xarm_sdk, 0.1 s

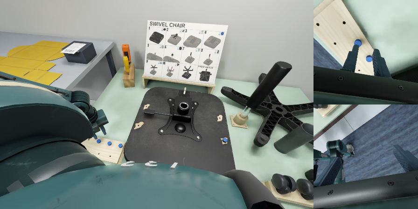R 267 -422 251, -1 0 -100, 0 -100 0, 110. L 212 413 63, 0 0 -100, 91 -42 0, 30. Base. Head 32 48. Camera 96 41 587, 57 35 -74, 52 -85 0
right.set_servo_cartesian([267.2, -422.2, 250.9, -180.0, 0.6, -0.1])
right.set_gripper_position(850)
left.set_servo_cartesian([211.8, 412.8, 63.3, -179.9, 0.0, 64.9])
left.set_gripper_position(231)
base.move(0.0, 0.0, 0.0)
head.move(31.6, 47.9)

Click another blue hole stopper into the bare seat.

right.set_servo_cartesian([267.3, -422.2, 250.7, -180.0, 0.6, -0.1])
left.set_servo_cartesian([197.8, 419.4, 40.0, -179.9, 0.0, 64.9])
base.move(0.0, 0.1, 0.0)
